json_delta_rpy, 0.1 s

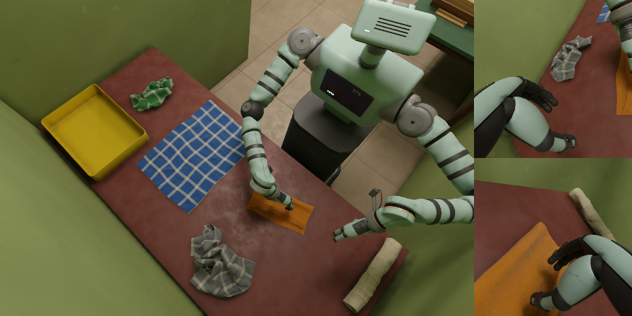R 470 74 60, 0 0 -100, -29 96 0, 45, tips 12 11 104, 18 69 106, 3 68 106. L 464 296 251, 0 -1 -100, -93 38 0, 46, tips 13 -10 105, 18 -69 105, 3 -68 105. Base. Camera 817 133 1178, -30 -27 -91, -68 73 1

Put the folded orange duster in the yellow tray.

{"right": {"position": {"x": -0.3, "y": 3.1, "z": -8.1}}}
